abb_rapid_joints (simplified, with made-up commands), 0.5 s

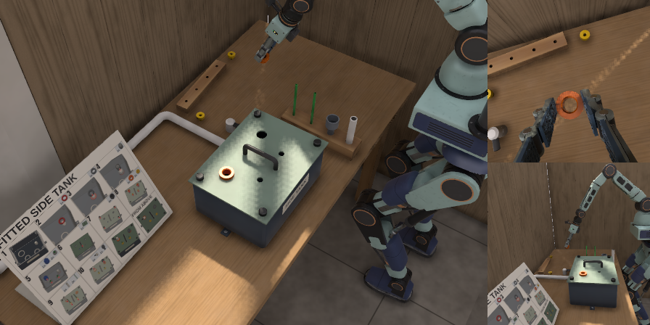R joints -8 42 -2 106 -18 6 25, 629 55 169, 44 0 -90, 0 -100 0, 40. Torso joints 339. Base. Camera -113 1239 1324, 36 -52 -78, -82 -57 -1
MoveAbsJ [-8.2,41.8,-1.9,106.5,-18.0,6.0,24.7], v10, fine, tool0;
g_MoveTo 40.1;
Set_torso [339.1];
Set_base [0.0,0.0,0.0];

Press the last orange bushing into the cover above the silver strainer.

MoveAbsJ [-30.2,34.3,-11.7,115.0,-14.4,7.1,33.7], v300, fine, tool0;
g_MoveTo 30.4;
Set_base [-0.1,-0.1,0.0];
